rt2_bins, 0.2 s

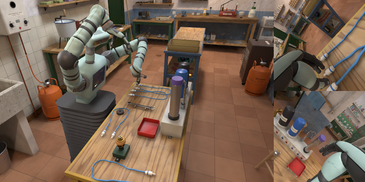R 371 -163 1345, 0 0 -100, 100 0 0, 81, tips 13 -10 103, 18 89 104, 3 90 105. L 349 204 934, -12 -1 -99, 12 -99 0, 21, tips 12 -23 105, 20 -57 105, 5 -57 105. Base. Camera 771 -1090 1662, -27 82 -50, 95 30 -2

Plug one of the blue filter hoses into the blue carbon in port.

0 128 128 128 128 128 128 0 128 128 128 128 128 128 128 128 128 128 127 121 128 129 126 186 128 128 128 128 128 128 128 128 128 128 128 128
